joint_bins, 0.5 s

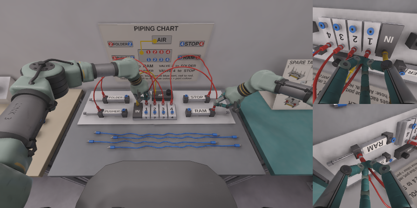R joints 79 58 -99 83 117 -58 -10, 566 -336 113, 25 35 -90, 66 62 42, 0, tips 0 -2 145, 7 4 148, -7 5 147. L joints 85 20 -104 73 108 -67 18, 611 60 114, 16 -22 -96, -56 79 -27, 0, tips 0 4 143, 7 -2 147, -6 -3 147. Torso joints 460. Base. Head 0 50. Camera 102 -2 671, 64 0 -77, 0 -100 0

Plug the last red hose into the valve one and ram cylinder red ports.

140 118 113 130 116 114 151 79 128 128 128 128 128 128 128 128 128 128 128 128 128 128 128 129 69 128 128 128 128 128 128 128 128 128 128 128 128 128 128 128
